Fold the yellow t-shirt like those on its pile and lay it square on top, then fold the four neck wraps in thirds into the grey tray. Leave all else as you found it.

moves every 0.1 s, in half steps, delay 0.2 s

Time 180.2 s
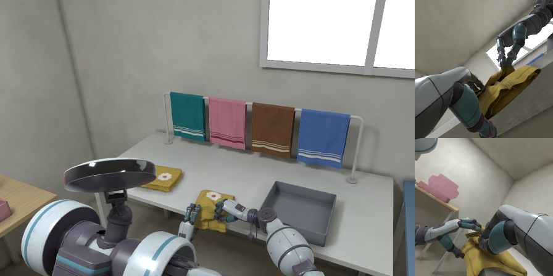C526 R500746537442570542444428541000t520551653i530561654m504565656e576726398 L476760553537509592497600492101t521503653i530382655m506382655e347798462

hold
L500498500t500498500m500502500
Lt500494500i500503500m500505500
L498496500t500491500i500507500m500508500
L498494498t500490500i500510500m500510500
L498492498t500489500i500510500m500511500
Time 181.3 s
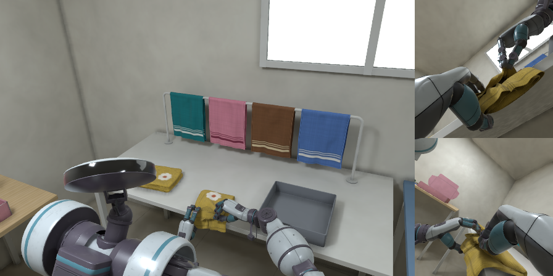C526 R500746537441570542444428541000t520551653i530561654m504565656e576726398 L475758553537509592497600492060t522482653i530400655m506402655e347798462

L495492488t500491500i500511500m500511500
L493492488t500491500m500505500
L495494488t500503500i500507500m500505500
L495492488t500497499i500506499m500503499
L497490490t500494498i500507498m500505499
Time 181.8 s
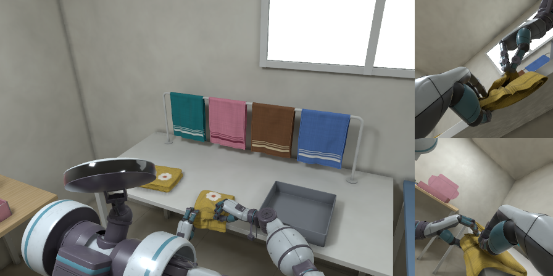C526 R500746537441570542444428541000t520551653i530561654m504565656e576726398 L474756550537509592497600492034t522470653i530415655m506417655e345798460

L496488492498500502500t500491498e503502480
L496488492496500502500t500493499i500504499
L496486492496500502500t500495499i500503499m500502499
L498488494496500502500t500495499i499504499m500503499
L500490496t500495499i499504499
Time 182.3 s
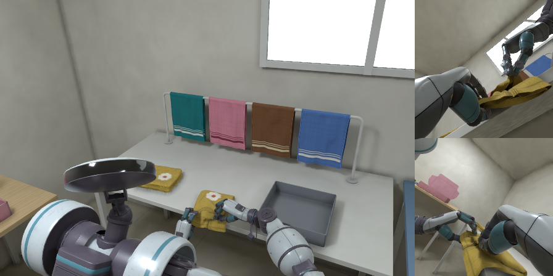C526 R500746537441570542444428541000t520551653i530561654m504565656e576726398 L473753547537511592496599490020t522463652i530424653m506422654e345799456

L500492498496500502500t500495500i500504500m500503500
L500494502494500502500t501495499i500504500m500503500
L502496504494500502500t500497500
L502498508496500502500t500500501i500501500m500502500
L503498510496500502500t500502501i500499501m500501501
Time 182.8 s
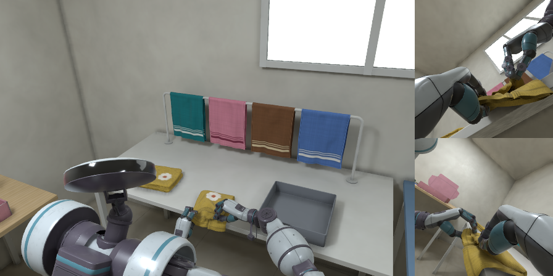C526 R500746536441570542444428541000t520551653i530561654m504565656e576726398 L473751547537516592494599485008t522456651i530430653m506426653e347799452

L503498512496500502500t500503501
L503498510496500502500e508500504
L502498508496500502500m500501500e499498516
Lt500502501
L500500502i500499501
